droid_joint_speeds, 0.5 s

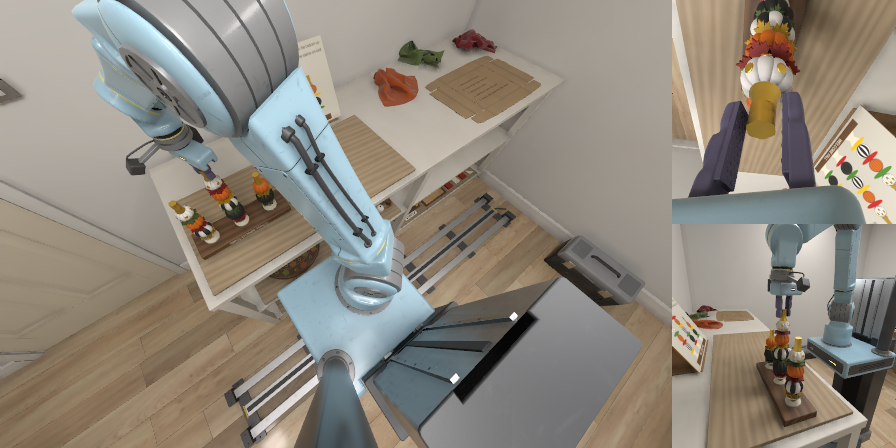R joints -42 21 -22 103 -10 68 64, 482 200 281, 0 0 -100, 91 42 0, 28. Torso joints 552. Camera -8 147 700, 37 -27 -89, -58 -81 0

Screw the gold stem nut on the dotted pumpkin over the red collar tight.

[0.31, -0.06, 0.47, 0.05, -0.17, -0.05, -1.85, 0.62, 0.000]
